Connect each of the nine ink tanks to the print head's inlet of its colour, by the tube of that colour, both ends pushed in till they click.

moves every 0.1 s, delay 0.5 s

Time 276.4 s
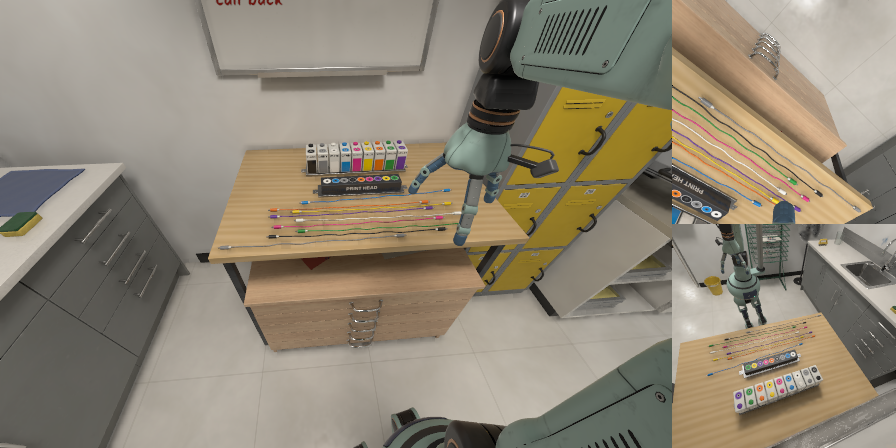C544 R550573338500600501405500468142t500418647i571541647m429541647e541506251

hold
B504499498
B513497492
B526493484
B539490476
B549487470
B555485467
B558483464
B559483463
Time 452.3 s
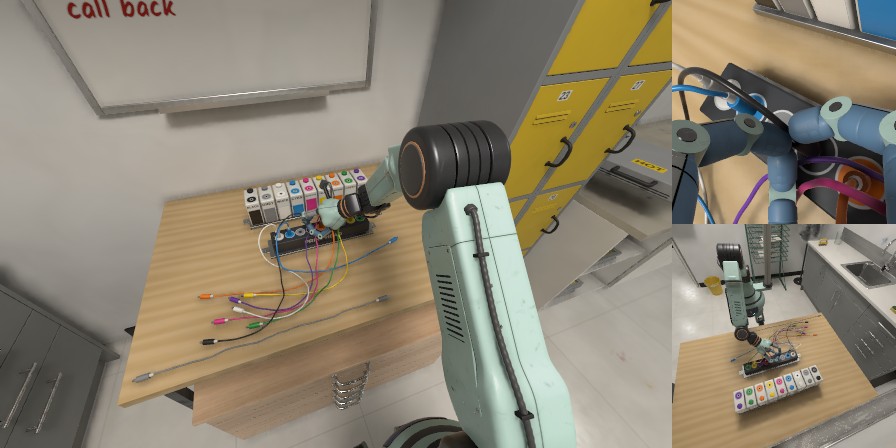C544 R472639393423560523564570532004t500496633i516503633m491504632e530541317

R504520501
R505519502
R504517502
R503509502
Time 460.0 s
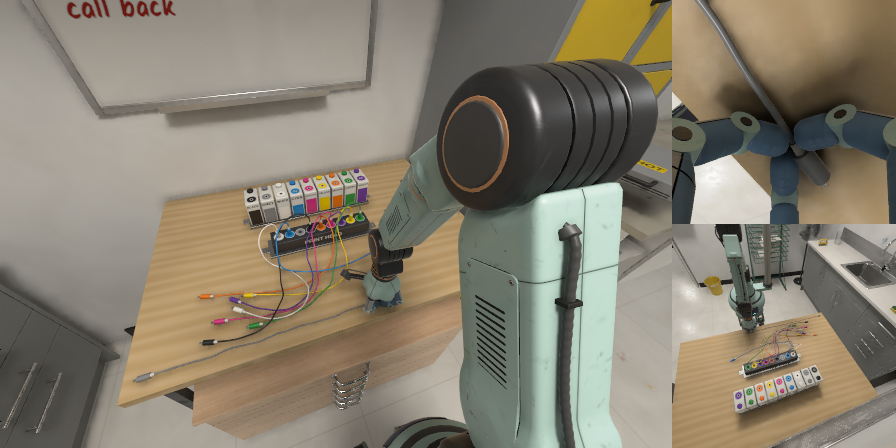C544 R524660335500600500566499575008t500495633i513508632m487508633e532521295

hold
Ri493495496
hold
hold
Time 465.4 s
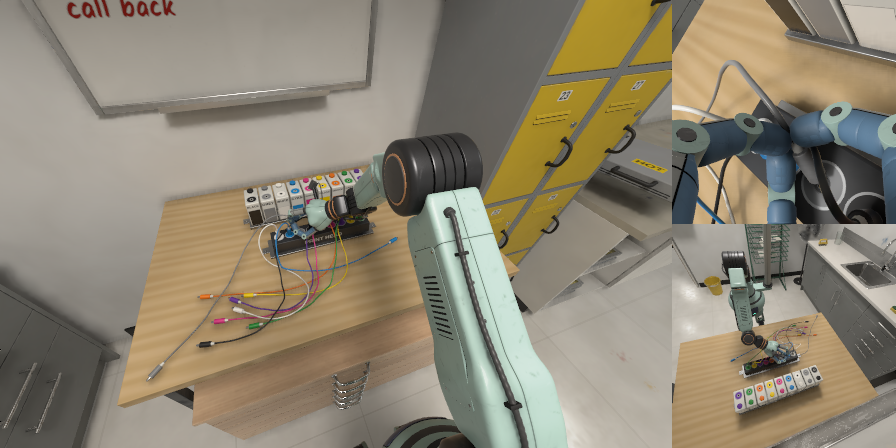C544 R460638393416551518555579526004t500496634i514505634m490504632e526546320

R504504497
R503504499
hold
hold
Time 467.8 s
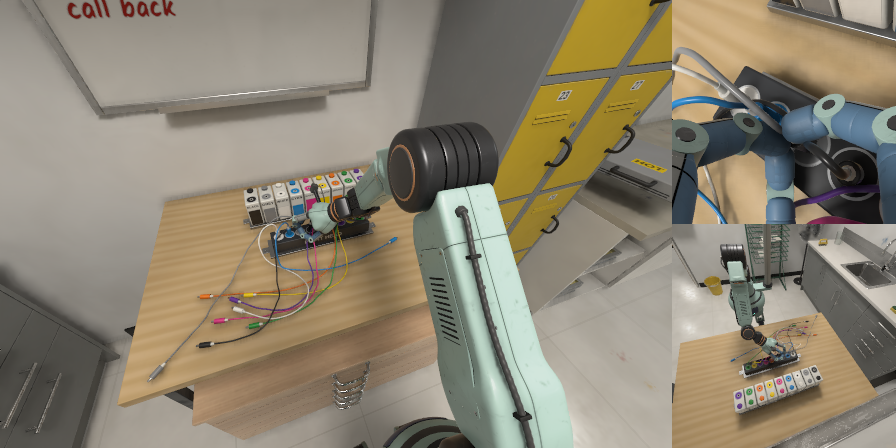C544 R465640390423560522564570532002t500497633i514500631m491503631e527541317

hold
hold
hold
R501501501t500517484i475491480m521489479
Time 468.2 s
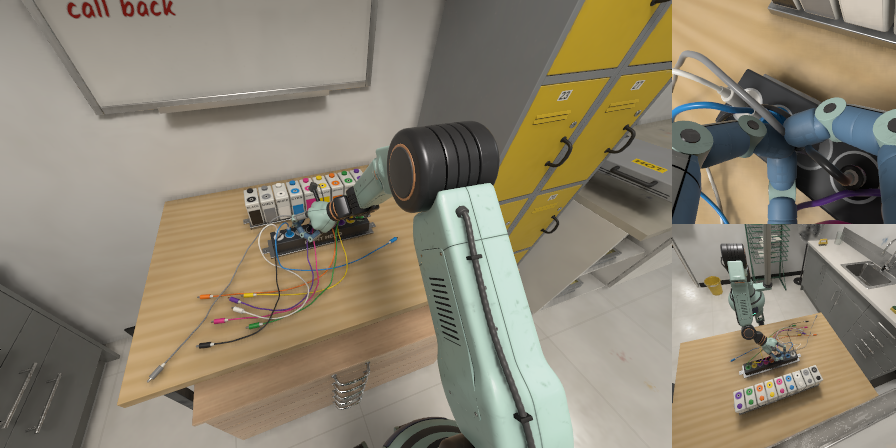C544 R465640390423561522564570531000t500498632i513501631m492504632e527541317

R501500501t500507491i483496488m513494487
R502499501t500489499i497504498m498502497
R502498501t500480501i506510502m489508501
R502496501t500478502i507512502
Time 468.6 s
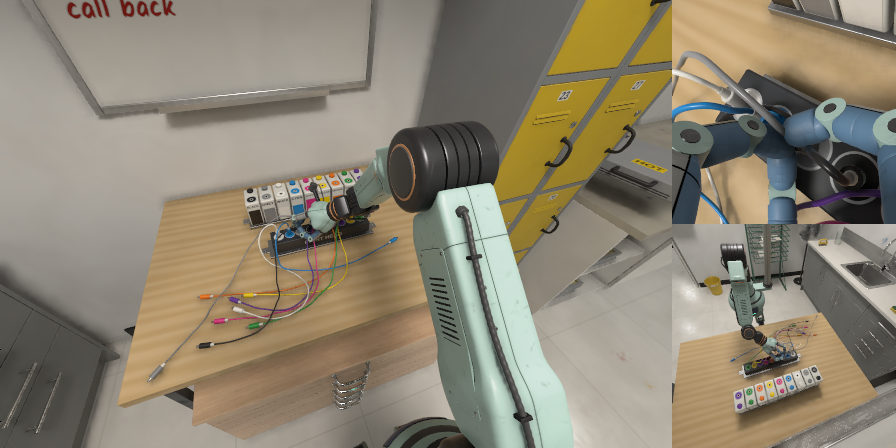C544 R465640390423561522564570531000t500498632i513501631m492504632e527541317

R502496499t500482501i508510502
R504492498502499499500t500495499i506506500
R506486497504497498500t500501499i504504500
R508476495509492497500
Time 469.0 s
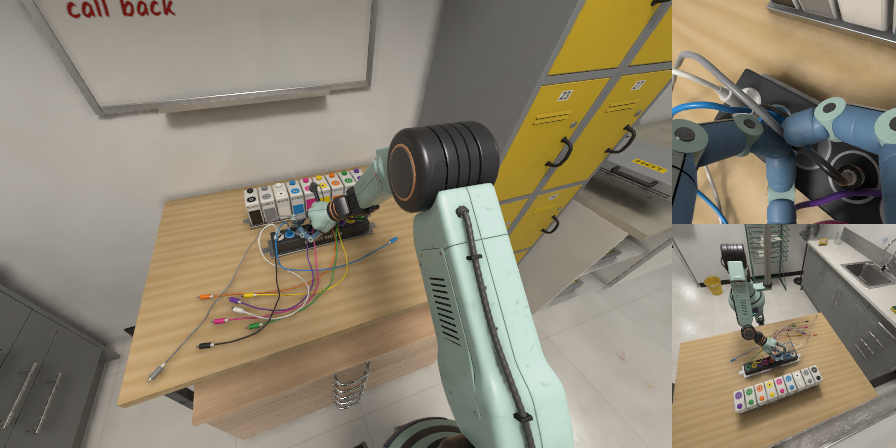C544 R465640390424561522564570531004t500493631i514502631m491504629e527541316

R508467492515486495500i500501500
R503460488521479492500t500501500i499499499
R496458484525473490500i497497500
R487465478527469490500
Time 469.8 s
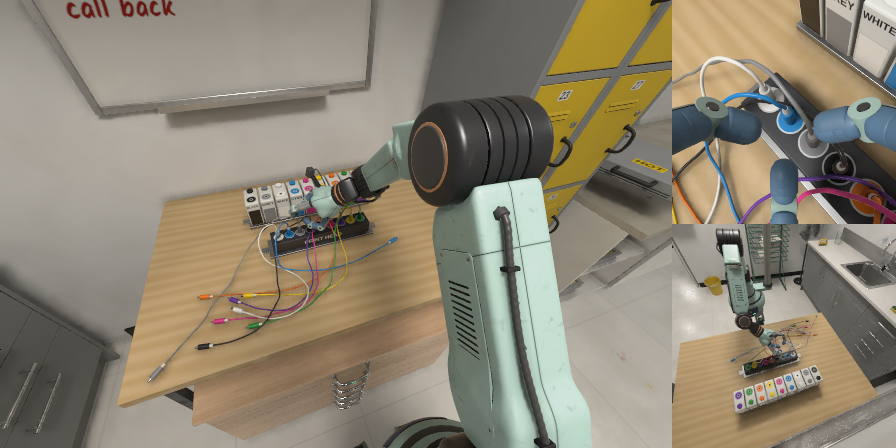C544 R468621386425563519558550565032t500477632i523514633m481511632e530531307

R468507463520461492500
R468509463519461493500
R469511464518461494500
R469512464518460495500
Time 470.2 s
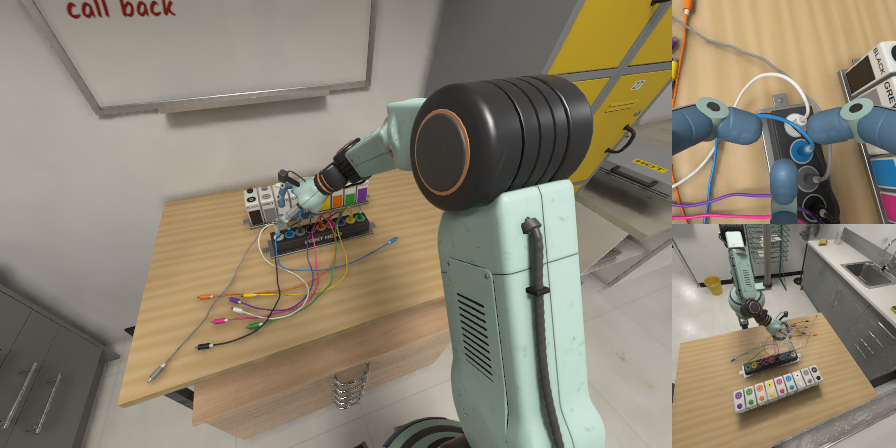C544 R459612373428569506518510598030t500477632i520512633m481511632e528524299

R469512464518459495500
R470513464517459496500
R470513465516459497500
R470514465515459497500
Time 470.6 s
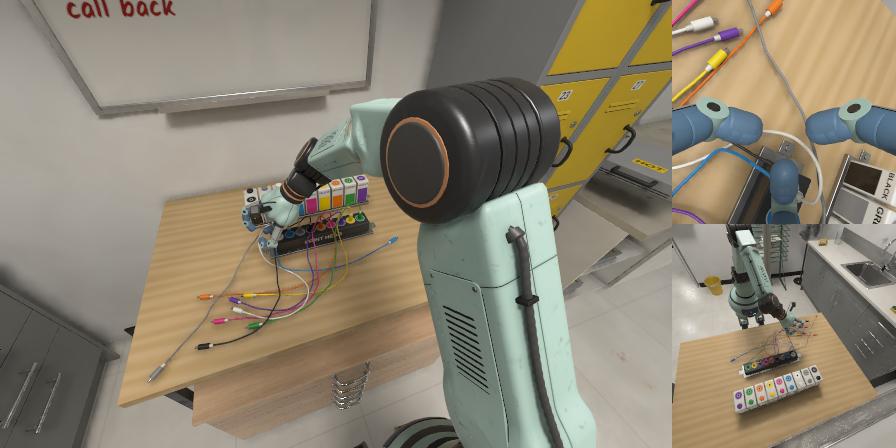C544 R445615356439579489460481590029t500477632i520511633m481511632e521524296

R470514465515458498500
R470514465514458498500
R470513464514459498500
R470514464513458499500
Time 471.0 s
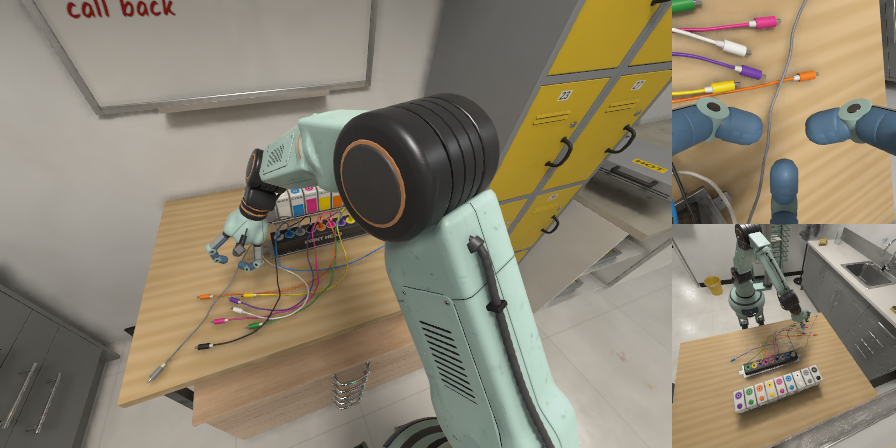C544 R432621340456587479415467541029t500477632i520511633m481511632e511527294

R470514464513458499500
R470514464513458499500
R471515464512458498500
R471516464512459498500
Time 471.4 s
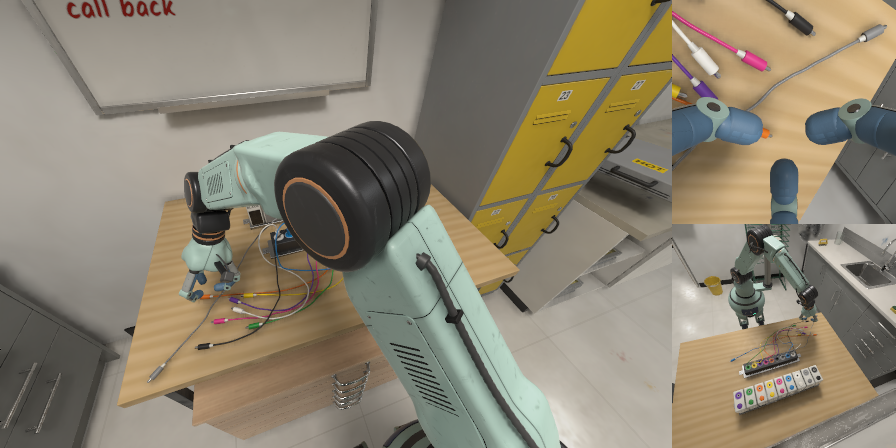C544 R419627324474594477409469474029t500477632i520511633m481511632e499531291

R473517467511462498500
R478516472509469498500
R482514478507476498500
R488510486504485499500
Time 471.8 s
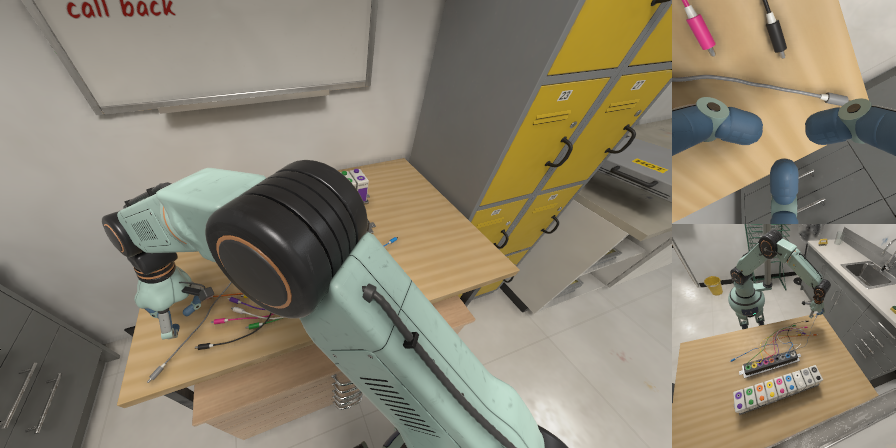C544 R406634308490598485444482419029t500477632i520511633m481511632e486537284

R494507493502493500500
R498504497
R500501499500500500500
hold
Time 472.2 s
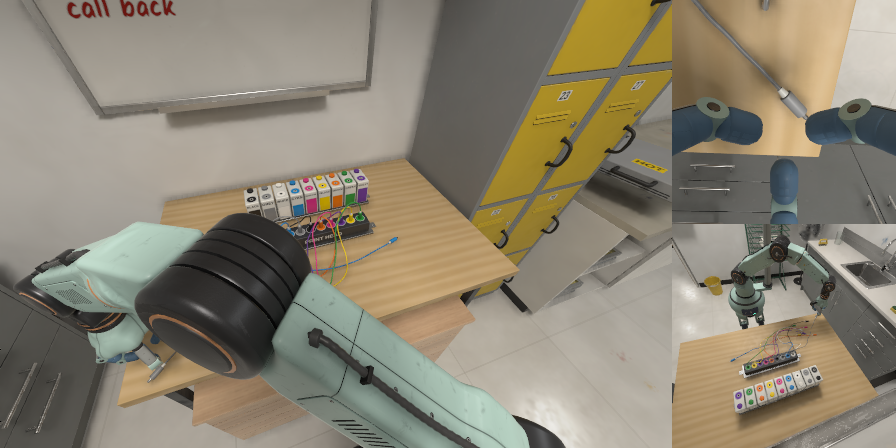C544 R396641295499600497493497400029t500477632i520511633m481511632e475545275

hold
R499500499
R498500498
R497501498
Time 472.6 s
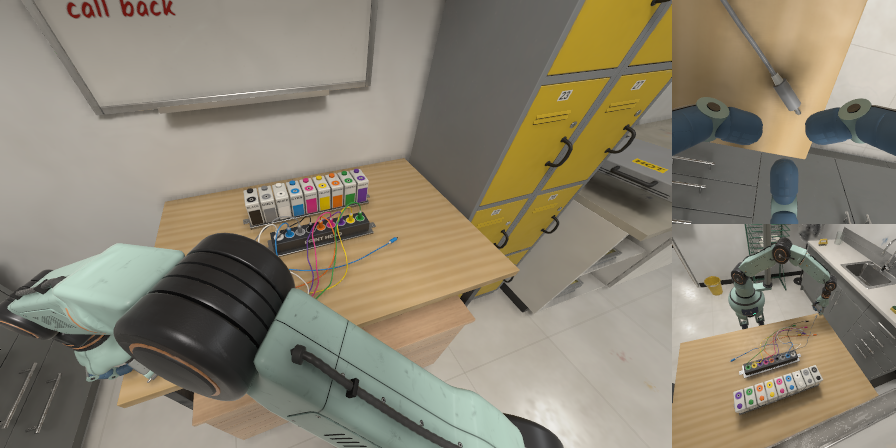C544 R393644292500600500504500400029t500477632i520511633m481511632e471548272

R498500498
R499500499
hold
hold
hold
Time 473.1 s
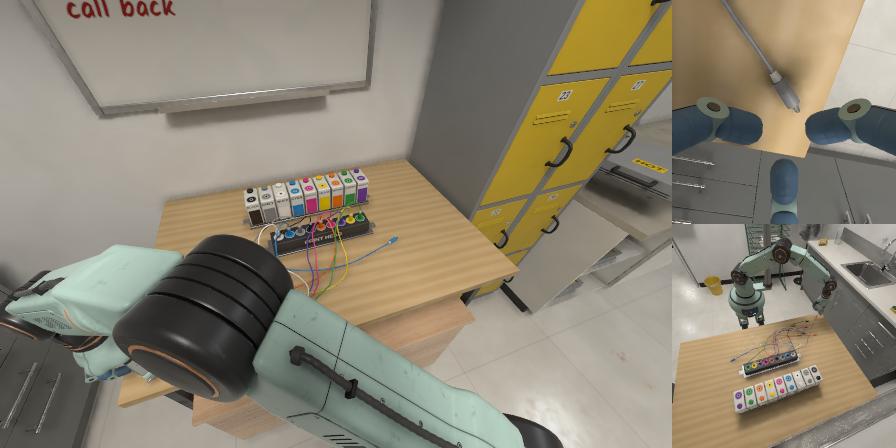C544 R392644291500600500504500400029t500477632i520511633m481511632e471548272

R502507504500499500500
R503515509
R504523513
R506527513
R504524509
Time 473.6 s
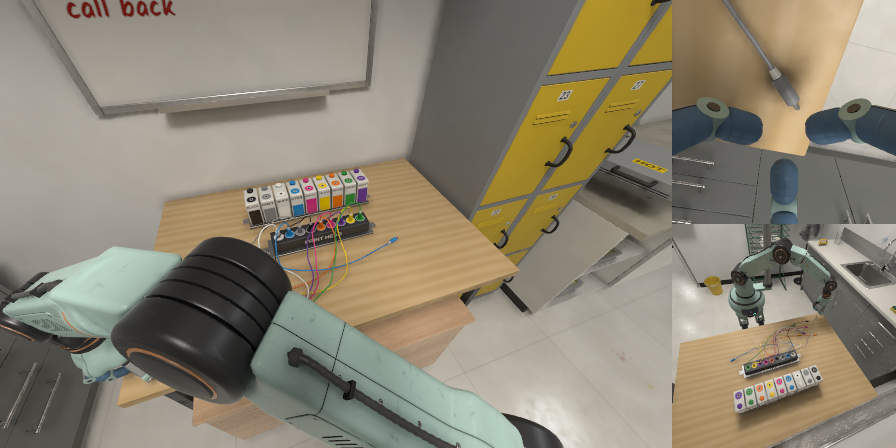C544 R392644291500600500504500400029t500477632i520511633m481511632e471549272

R501518504t500505500i495497500m505497500
R500512501t500501500i499499499m501499499
R500508500t500502499i496497498m504498498
R501506500t500504500i496497500m504498500
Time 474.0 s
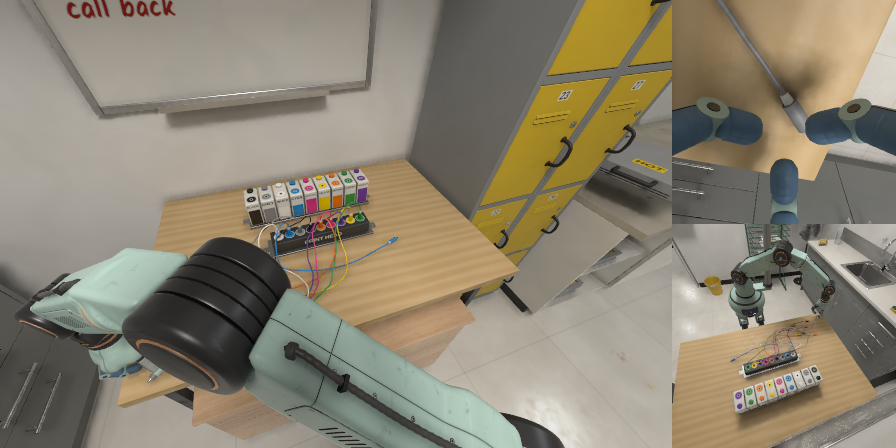C544 R394651295500600500505500400029t500477632i520511633m481511632e470551274

R501504500i496498501m503498501
R500502500i496498501m503498501
Rt500504500i496498500m504498500
R500501500t500504500i495498500m504498500
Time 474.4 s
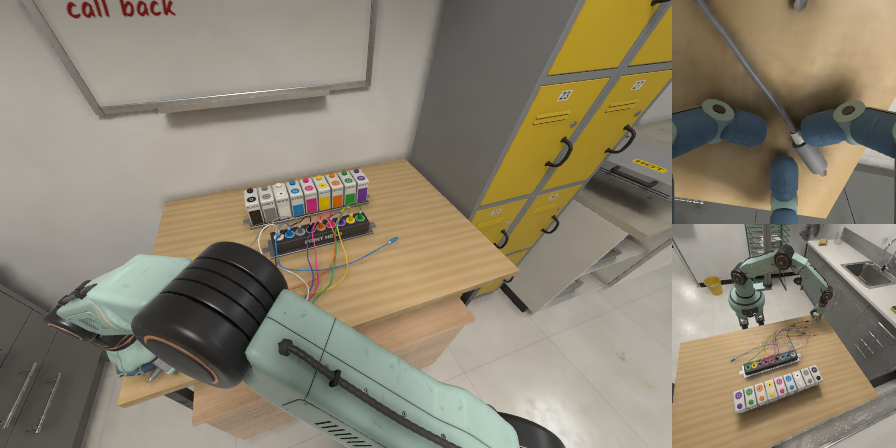C544 R394658297500600500505500400024t500480632i517510632m483510632e468555276

Rt500504500i500501500m499500500
Rt500504500i501501500m499501500
Rt500505500m499501500
Rt500505500
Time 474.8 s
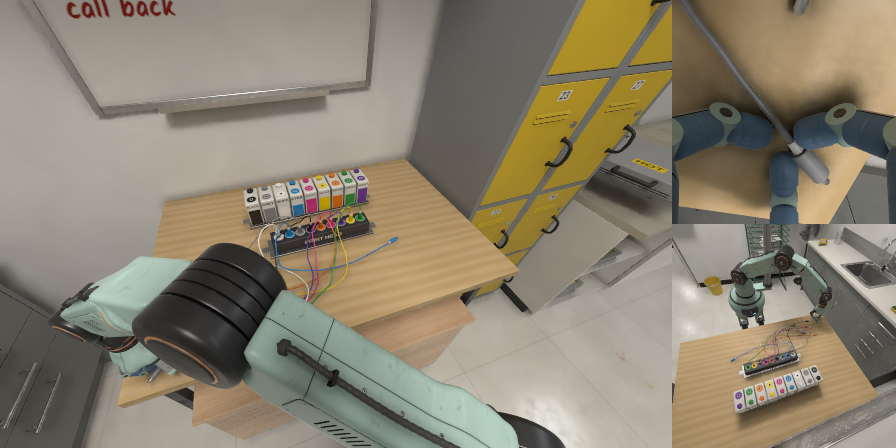C544 R394660297500600500505500400015t500484632i513507633m486508633e468555276

Rt500505500
Rt500505500
Rt500505500
Rt500505500
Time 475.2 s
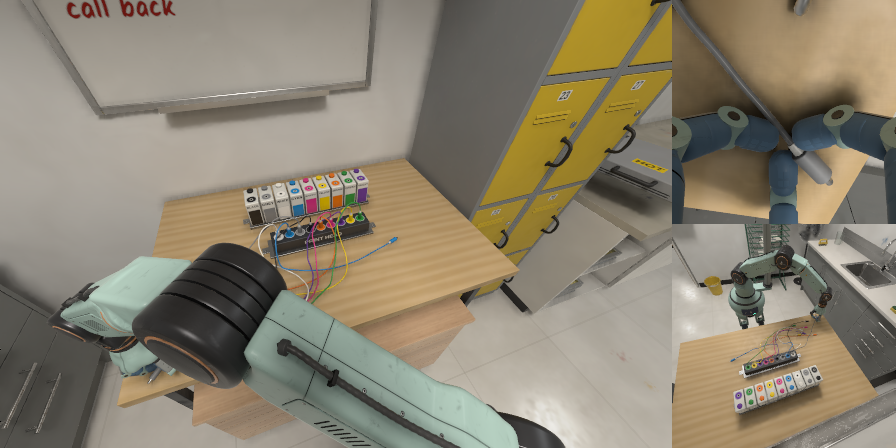C544 R394660297500600500505500400011t500488633i512508633m487507632e468555276

Rt500505500
Rt500502498i497497498m503498498
Rt500503497i493495496m507496496
Rt500505496i491494495m509495495
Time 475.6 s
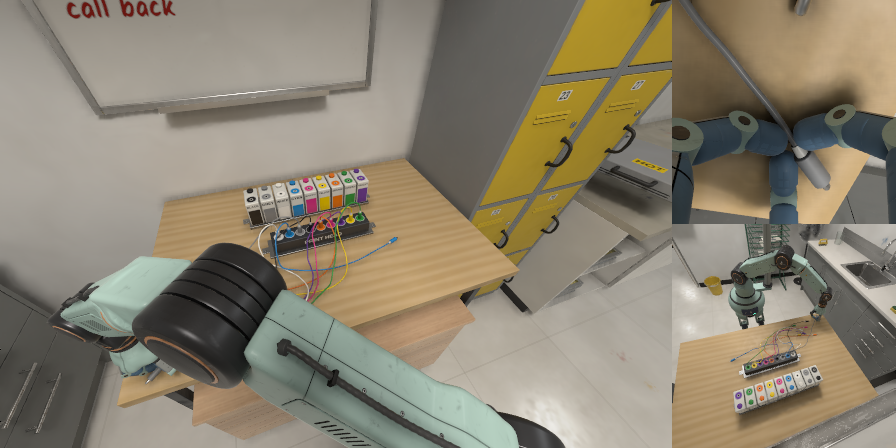C544 R394660297500600500505500400008t500494633i513508633m487507633e468555276

hold
Rt500503498i495496497m503499498
hold
Rt500502499i497497498m501500500
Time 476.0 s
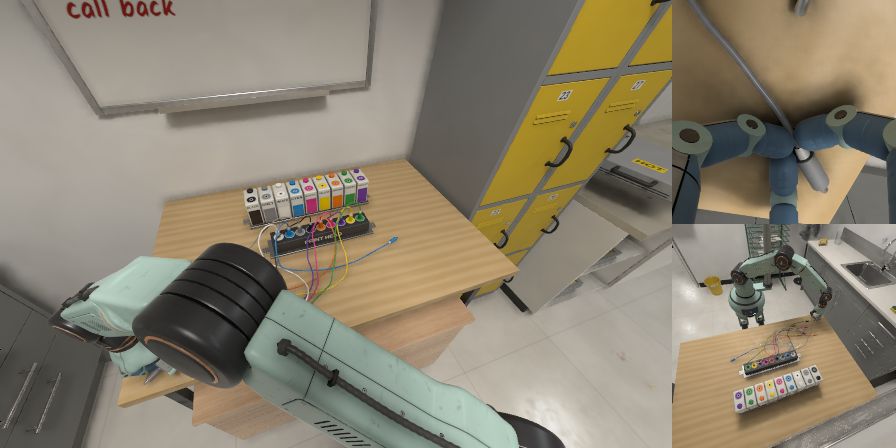C544 R394660297500600500505500400005t500497632i512508633m488507632e468555276

hold
hold
Ri496496497m503499498
R500500501t500503498i495496497
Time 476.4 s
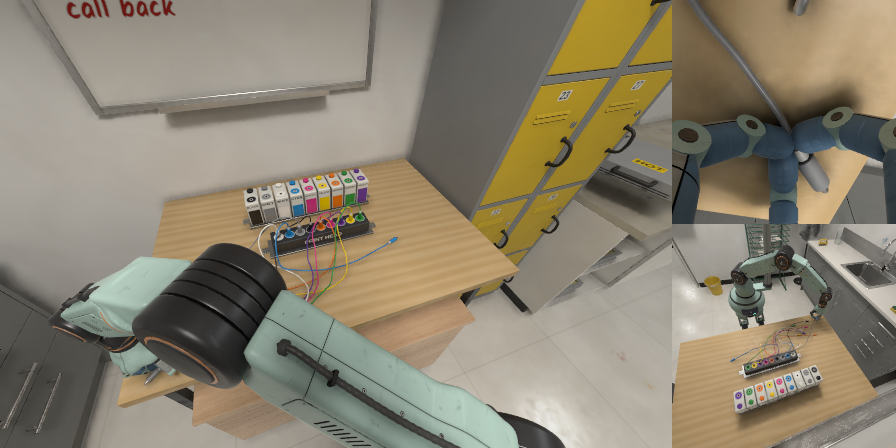C544 R394660297500600500505500400002t500498632i511508632m490505631e468555276

R501495504501499500500m504498498
R503487509502499501500i496496498m503499499
R506474518504498501500t500502499i497497498m502499500
R510464527507497502500i496497498m502499499
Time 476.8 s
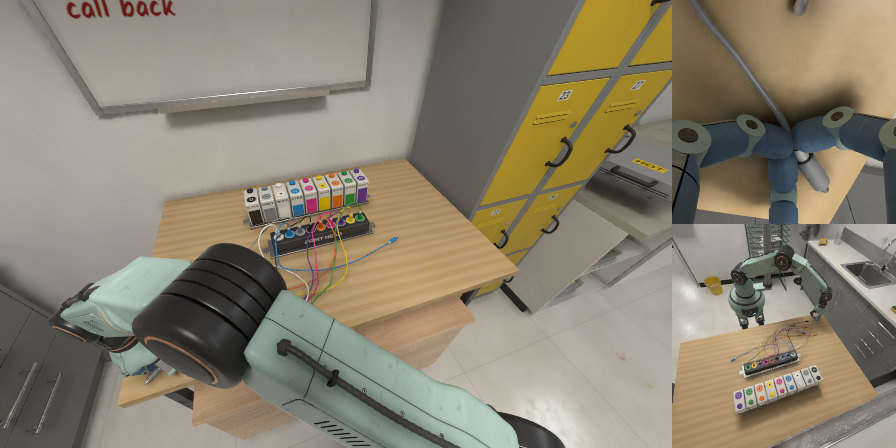C544 R394660297500600500505500400002t500498632i511508632m490505631e468555276

R513460535511497503500
R515459542514496502500
R517463549515497502500t500503498m503499498
R517468552515497501500i495496497
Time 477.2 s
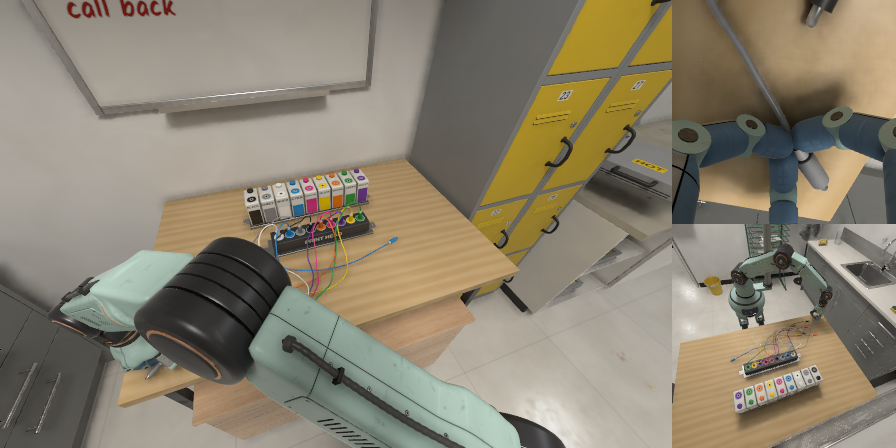C544 R395656300499600502506502400002t500497632i511507633m490505632e469554277

R519472555515498500500t500504497i494496496m504498497
R519474555515498500500t500505497i493495496m505498497
R518475555515498500500t500505496i493495495
R519476556515499499500t500506496i492494494m506497496
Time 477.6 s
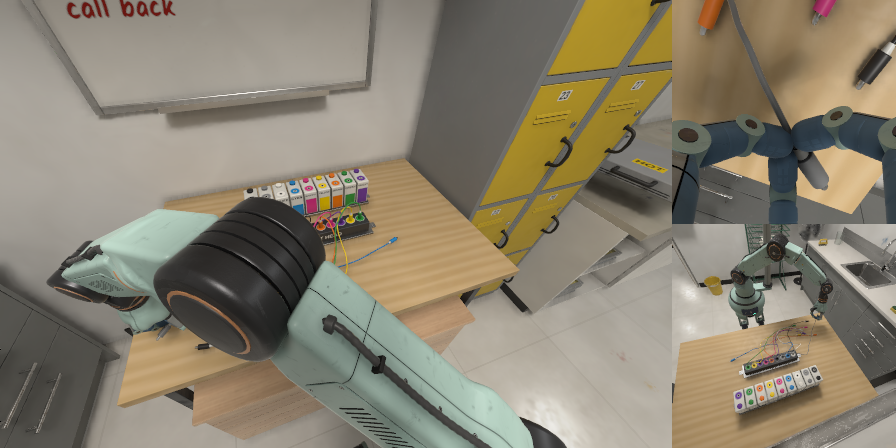C544 R401638317495598519511520403002t500497633i511507633m490505632e478543278

R519477556515499499500
R519478557515498499500
R519481558515499498500
R519485558515499497500
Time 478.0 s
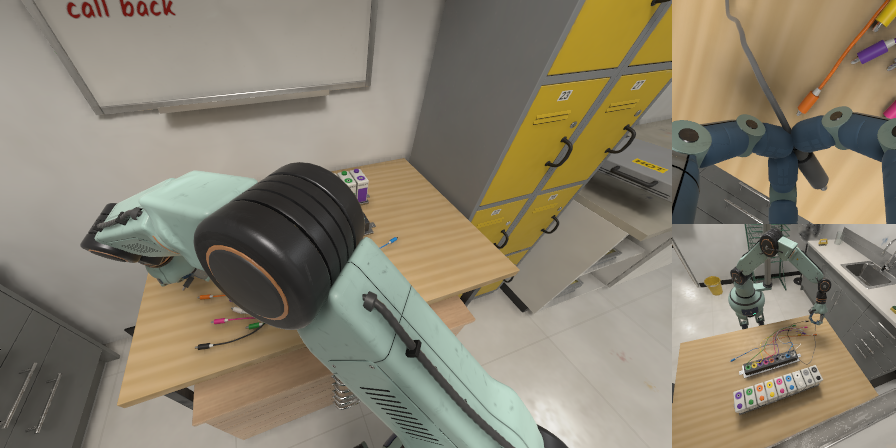C544 R409626342493591540514541410002t500498633i511507633m490505631e486536281

R520491560514499496500
R520497560513499495500
R521501561513499494500
R521505561513499494500
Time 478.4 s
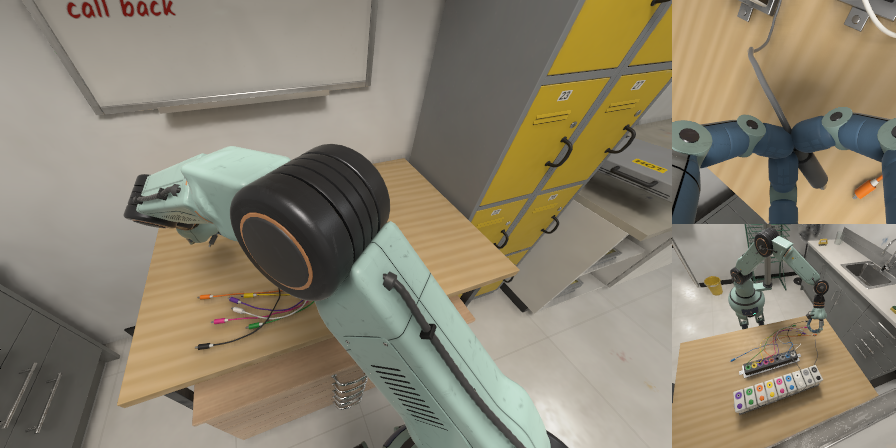C544 R418615367493581559516559421001t500498633i511508633m491505631e491535286

R520508559513499494500
R518511555512499494500
R513514545509499495500
R508516533507499496500
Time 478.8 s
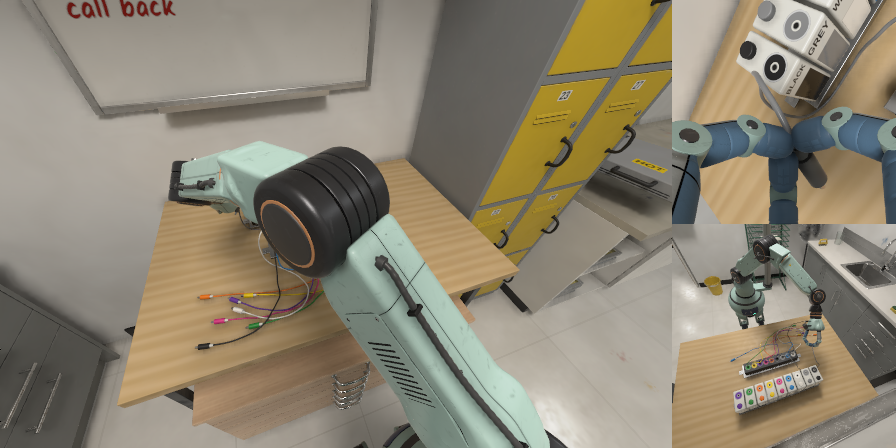C544 R427611394497568573522572434001t500498633i511508633m491505631e492539295

R504514520
R501511509502499499500
Rt500504497i494495496m504498498
R500502501t500503498i496496497m502499499
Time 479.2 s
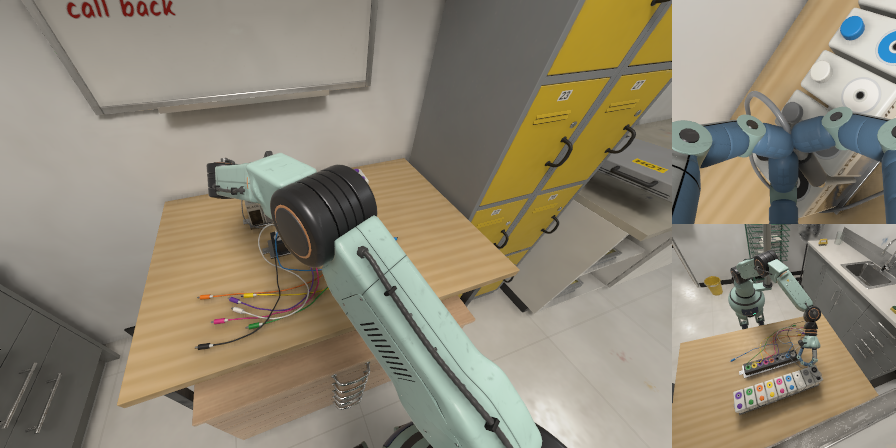C544 R436614419502555584530580447001t500498633i511508633m491505631e492551306

hold
hold
hold
R500500497
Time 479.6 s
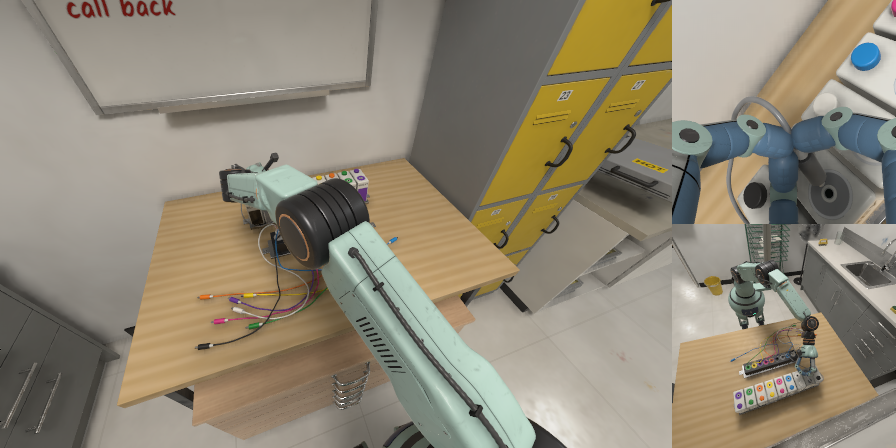C544 R437620427502550586533581452001t500498633i511508633m491505631e491560311

R500500495
R499500495
R499500495
hold
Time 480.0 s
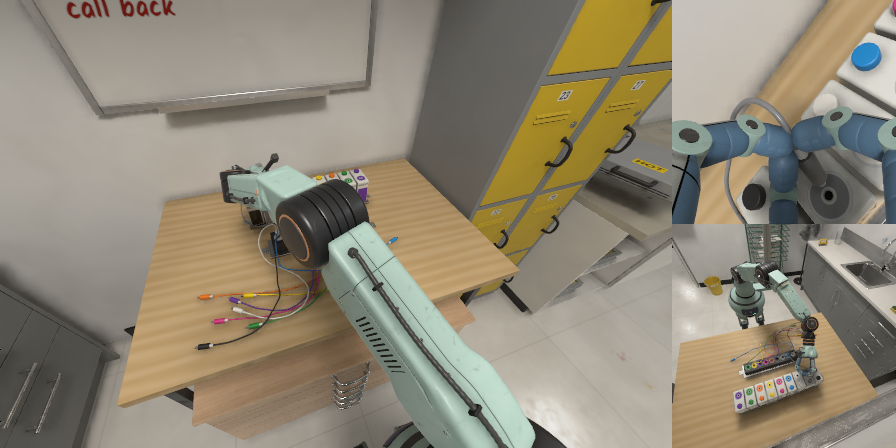C544 R437620427502550586533581452002t500498633i511508633m490505632e491560311

R500500499
hold
hold
R499501501
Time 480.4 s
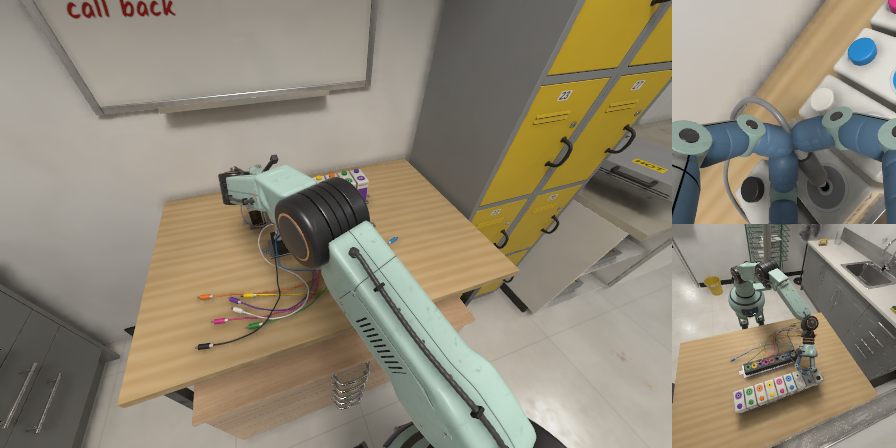C544 R437620425502550586533581452002t500498633i511508633m490505632e491559311

hold
R499501502
R499501502
hold
hold
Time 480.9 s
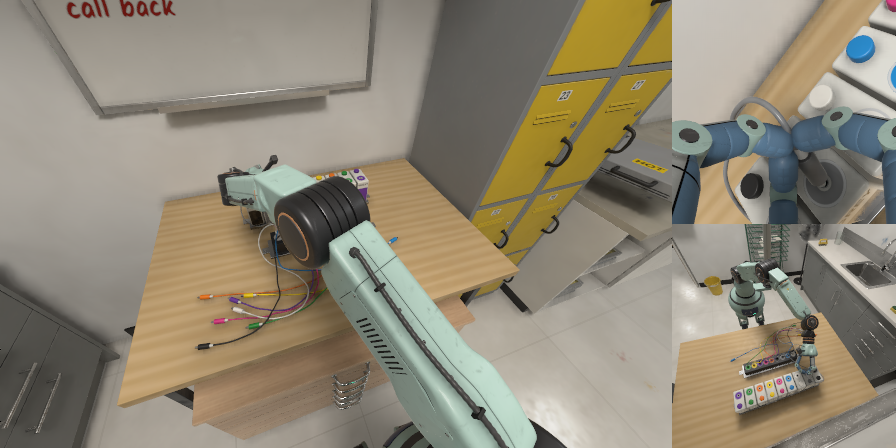C544 R437620425502550586533581452002t500498633i511508633m490505632e491558310

hold
R500498500
R501496500
R502497499
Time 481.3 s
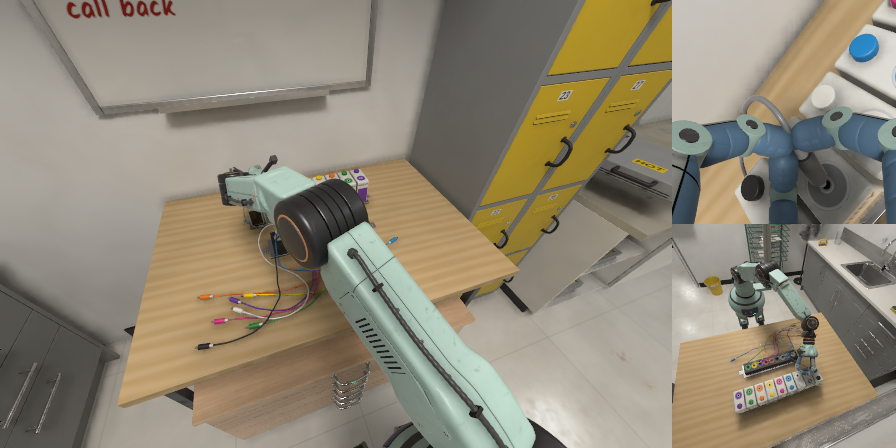C544 R437620426502550586533581452002t500498633i511508633m490505632e490559311

R502500497
hold
hold
hold
R500502501t500503498
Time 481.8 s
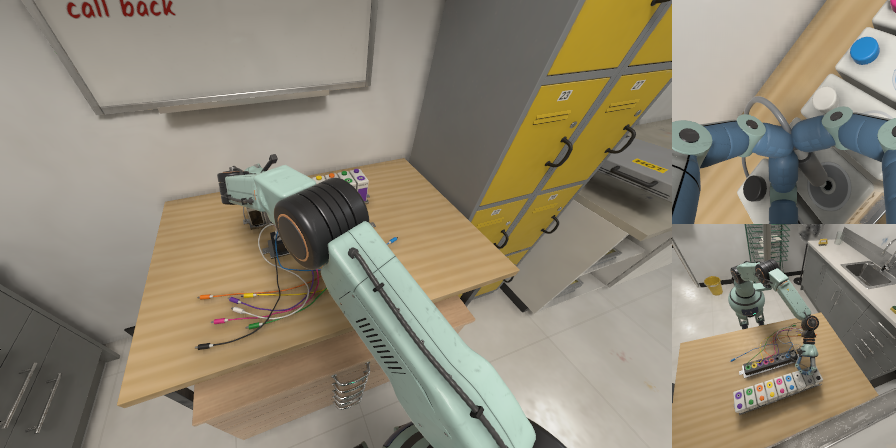C544 R437619426502550586533581452002t500498633i511508633m490505632e490559311

R500504502m502499499
R500506502i496497497
R500507501
R498505498499500498500
R496503495497500497500
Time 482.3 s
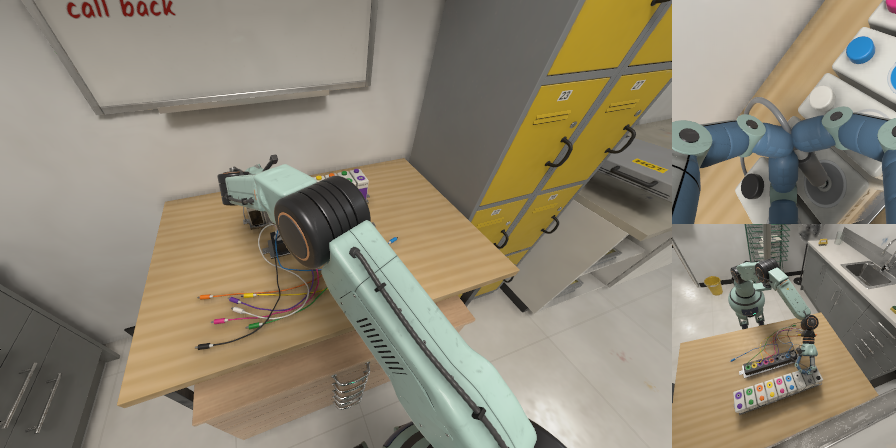C544 R437620425502550586533581452002t500498633i511508633m490505632e491558310

R495503494495500496500
R495504494495500496500i495496497m503499499
R495504495495500496500t500504497m504499498
R495504495495500496500t500505497i494497496
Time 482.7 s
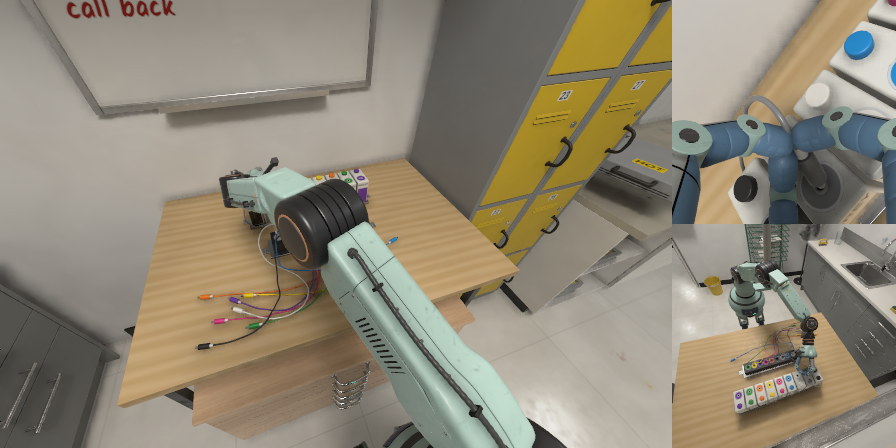C544 R437622425503550586534581452002t500498633i511508633m490505632e490559311

R495504495495500496500i493497495m505499497
R496504495496500496500t500506496
R497504497
R499504499499500499500i493497496
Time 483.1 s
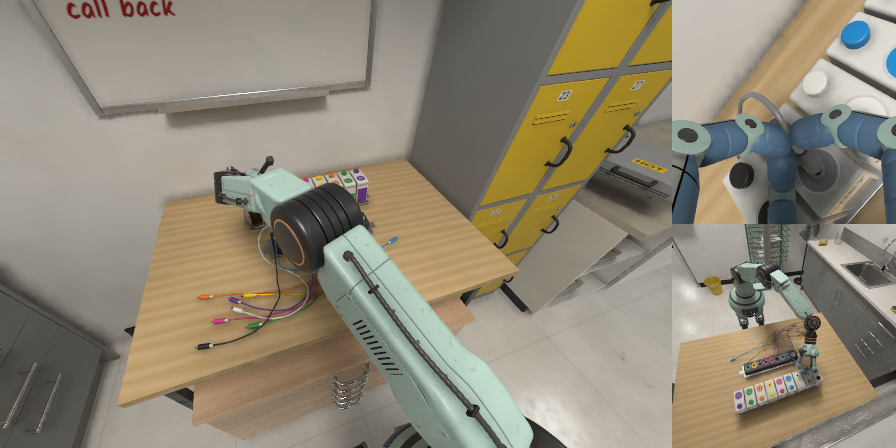C544 R436622423506555583538576447002t500497633i512506633m490504632e489561311

hold
hold
R500504502499500500500t500510493i487494491m510495493
R501505503t500516487i480489483m517490485
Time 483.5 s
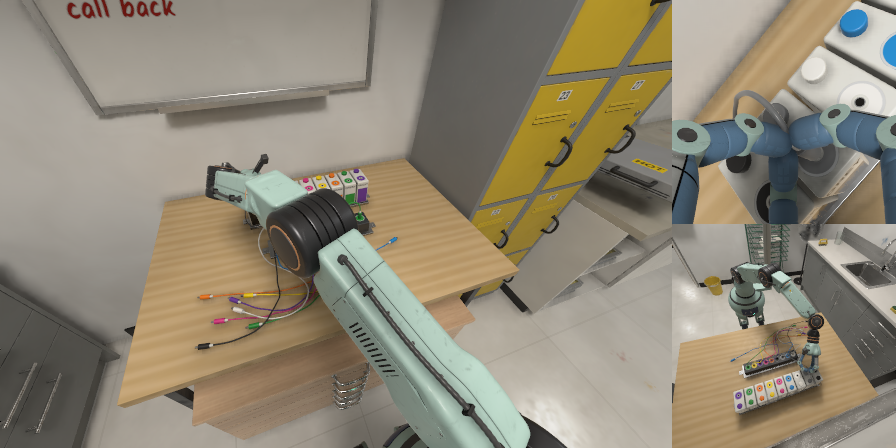C544 R434622421509560580542570443002t500497633i512505633m491505631e487563310

R502508502t500519483i475487476m521488479
R502510501t500519483m521488478
R501513500
R501517500m520489479
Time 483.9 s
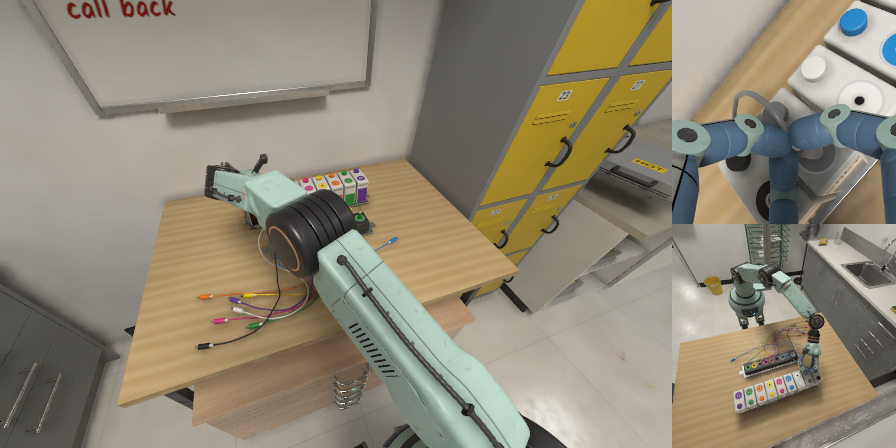C544 R434622421509560580542570443002t500497633i512506633m491505631e487564310

R502520500
R502522500t500519485i476487478
R502520500
hold
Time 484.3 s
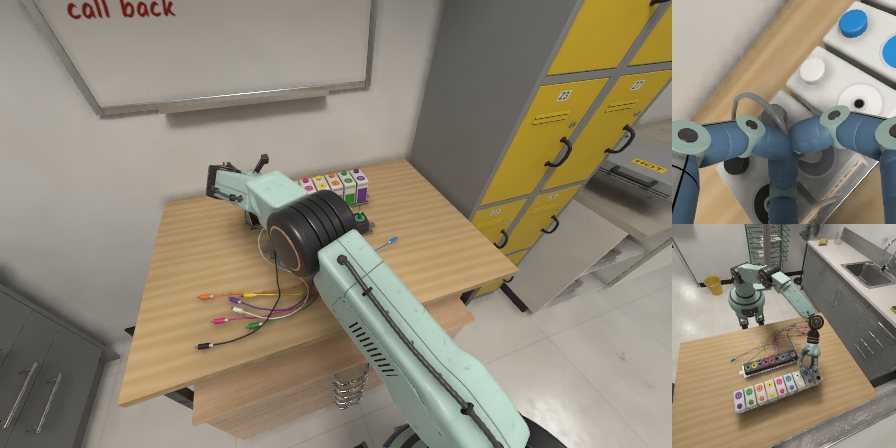C544 R434623422508560580542570443000t500498631i510506632m493503631e487564311

hold
R502518500
R501509501
R500500503
